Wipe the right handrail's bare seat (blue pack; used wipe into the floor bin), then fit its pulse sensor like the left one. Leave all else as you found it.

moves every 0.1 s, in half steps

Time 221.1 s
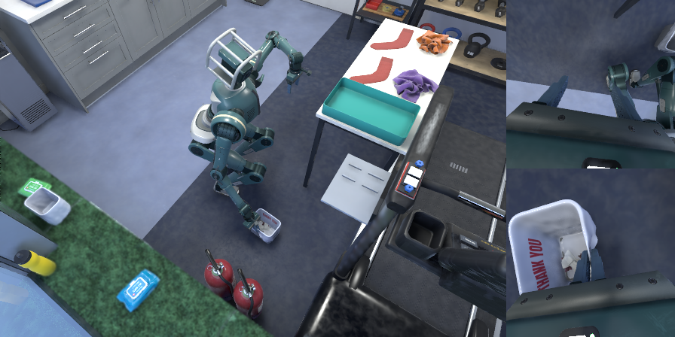C556 R496968435538588472438502422005e441861482 L552818607500600498441499419080e523779675

hold
hold
hold
hold
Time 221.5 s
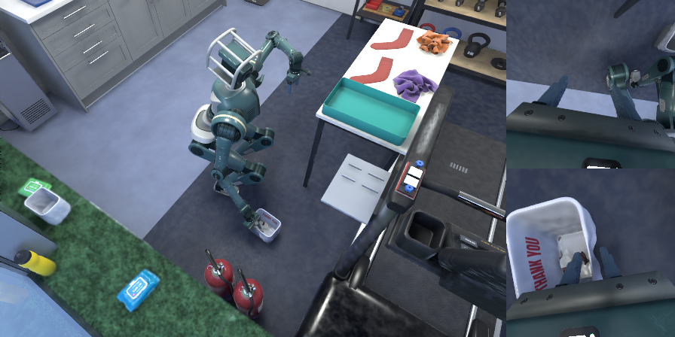C556 R496969435537588471438500422039e442861482 L552818607500600499441499419080e523779675

hold
R500498500
R500492500
R499482502
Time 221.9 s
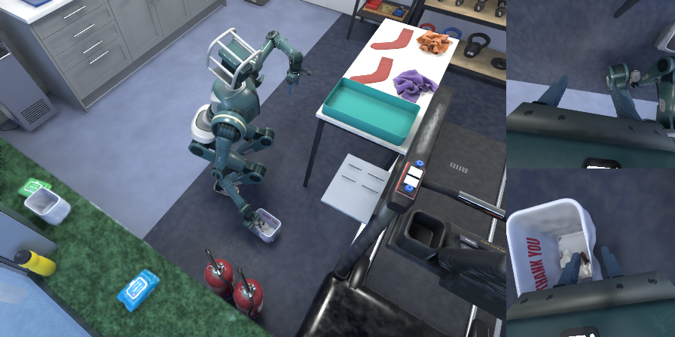C556 R496968435537588471438500422040e442861483 L552818607500600499441499419080e523779675

R497466501
R497450501500500500530
R495438501
R493428503
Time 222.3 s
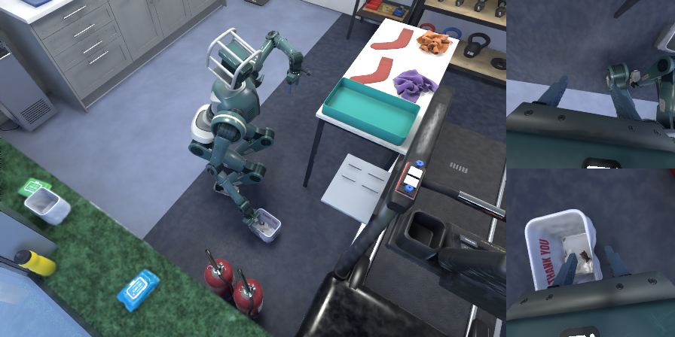C556 R495957435537588471438500422056e434860489 L552818607500600499441499419080e523779675

R495420504
R495410504e451480524
R495406504e452478518
R495404504
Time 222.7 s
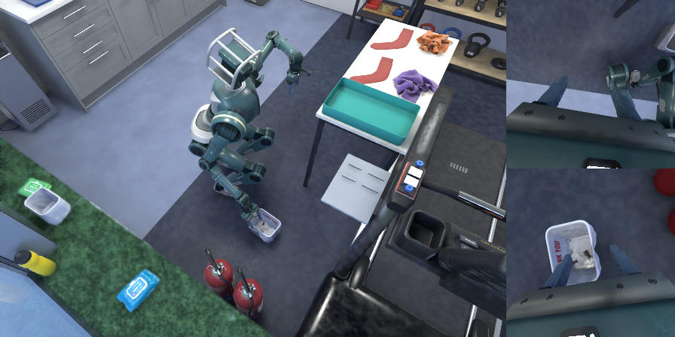C556 R494937436537588471438500422070e424856495 L552818607500600499441499419080e523779675

R495408504500500500500
R495414504
R498436503
R499456502
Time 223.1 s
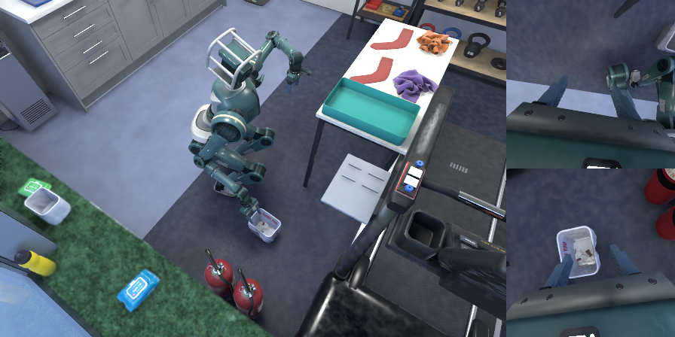C556 R493921437537588471438500422070e417852497 L552818607500600499441499419080e523779675

R501480503
R502494501
hold
hold
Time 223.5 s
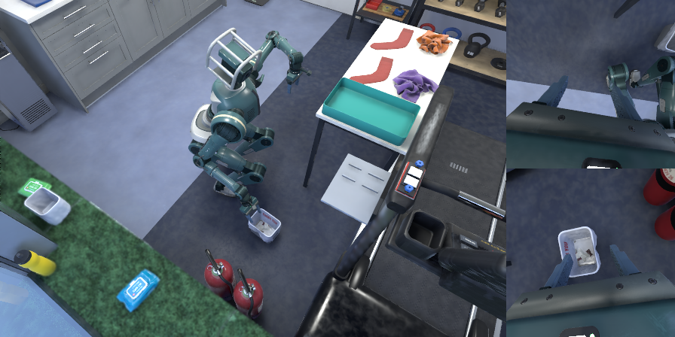C556 R493919437537588471438500422070e416852498 L552818607500600499441499419080e523779675

hold
hold
hold
hold
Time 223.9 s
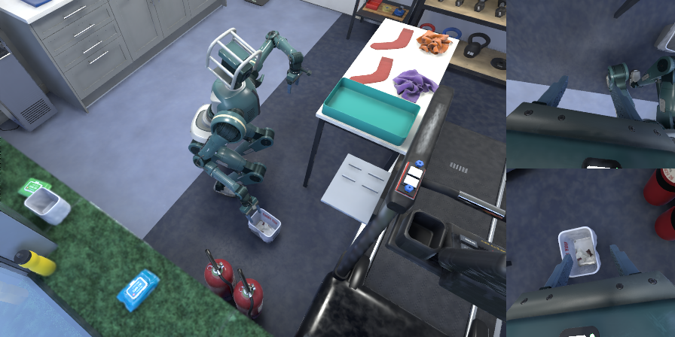C556 R493919437537588471438500422070e416852498 L552818607500600499441499419080e523779675

done
